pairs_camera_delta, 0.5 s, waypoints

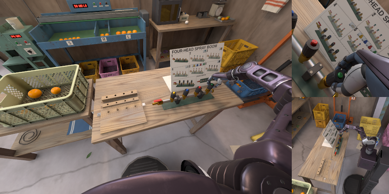R 435 -78 643, 0 61 79, -49 -69 54, 22, tips 10 21 104, 20 56 105, 4 56 105, -8 36 47, -18 35 43. Base. Head -9 52. Camera 567, 0 -61 -79

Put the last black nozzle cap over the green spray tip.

position x=-2 y=+2 z=+1 rotation rx=-0.1 ry=+26.6 rz=+34.7 grip=-14 thumb thumb_x=+6 thumb_y=+20 thumb_z=-6 index index_x=-2 index_y=-10 index_z=-3 middle middle_x=+1 middle_y=-7 middle_z=-2 ring ring_x=+0 ring_y=+0 ring_z=+0 little little_x=+1 little_y=-1 little_z=+1 | base forward=+0 left=+0 turn_left=+0.0
